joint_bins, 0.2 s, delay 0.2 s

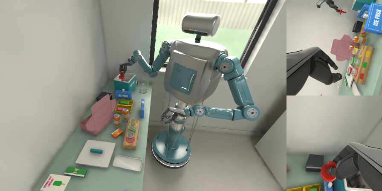R joints 1 24 23 137 0 -108 70, 364 -459 309, 39 8 -92, 20 -98 0, 0, tips 15 35 124, 16 55 125, 7 45 62. L joints 1 46 -39 123 6 -17 -4, 399 117 208, 68 -17 -71, -29 83 -48, 6, tips 15 -32 124, 16 -62 125, 6 -44 74. Torso joints 454. Base. Camera 928 489 837, -54 -62 -57, -77 64 4

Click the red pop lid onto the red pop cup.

143 126 105 121 131 132 123 1 128 128 128 128 128 128 128 128 128 128 128 128 129 128 127 128 18 128 128 128 128 128 128 128 128 128 127 128 128 128
